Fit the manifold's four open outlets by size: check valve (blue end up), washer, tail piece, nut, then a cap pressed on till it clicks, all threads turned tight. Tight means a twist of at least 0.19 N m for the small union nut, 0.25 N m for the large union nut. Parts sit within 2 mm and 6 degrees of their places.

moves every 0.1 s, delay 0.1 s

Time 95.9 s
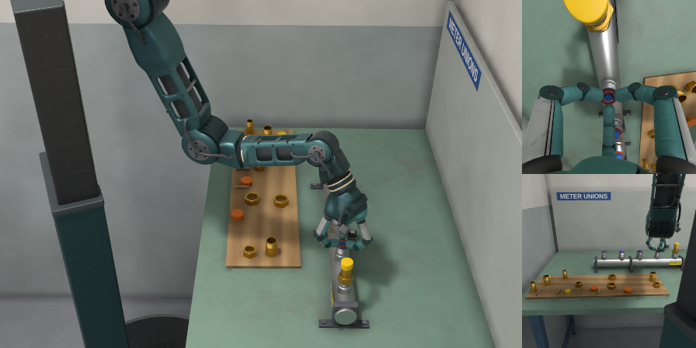C537 R549763530500600500421500562019t500482636i515509636m485509636e472712560

R500504500i496497497m503496497
Ri496497497m503496497
Ri496497497m503496497
Ri497497497m503496497
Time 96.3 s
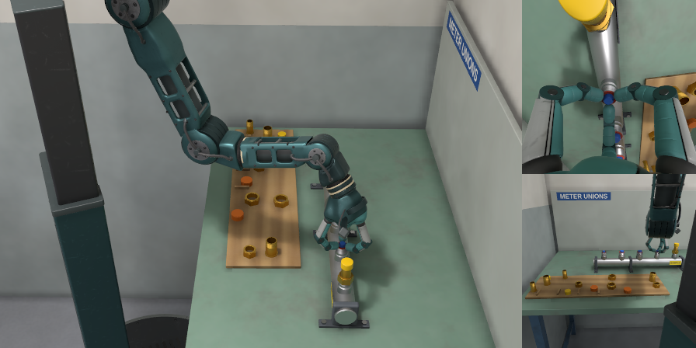C537 R549765529500600500421500562019t500482636i515509636m485509636e472712560

Ri497497497m503496497
Rt500501499i498498499m502498499
Rt500500501i500500501m500500501
Rt500499500i501500500m499501500
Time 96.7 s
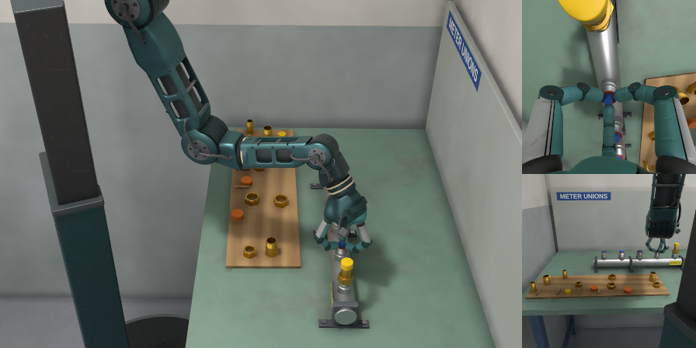C537 R549765530500600500421500562019t500482636i515509636m485509636e472712560

Rt500498500i502501500m498501500
Rt500497500i503502500m497502500
Rt500496500i503502500m497502500
Rt500496500i504502500m496502500
